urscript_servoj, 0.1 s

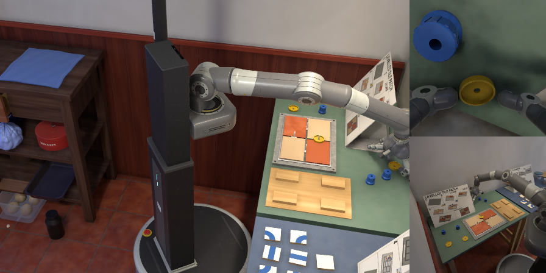R joints 45 78 30 42 -36 66 -140, 746 -390 9, 24 12 -96, -4 99 11, 49, tips 0 -37 158, 30 125 157, 0 36 161, -30 124 157. Torso joints 823. Base. Camera -595 -1475 1390, 31 71 -63, 92 -40 1
servoj([0.7821, 1.3558, 0.5234, 0.7413, -0.6360, 1.1513, -2.4366])
rq_move(173)
set_thumb([0.000, -0.037, 0.158])
set_index([0.030, 0.125, 0.157])
set_middle([0.000, 0.036, 0.161])
set_ring([-0.030, 0.124, 0.157])
set_torso([0.823])
set_base([0.000, 0.000, 0.0000])

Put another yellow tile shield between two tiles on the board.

servoj([0.7822, 1.3592, 0.5242, 0.7381, -0.6351, 1.1537, -2.4391])
rq_move(188)
set_thumb([0.000, -0.033, 0.158])
set_index([0.030, 0.124, 0.157])
set_middle([0.000, 0.031, 0.160])
set_base([0.000, 0.000, -0.0002])
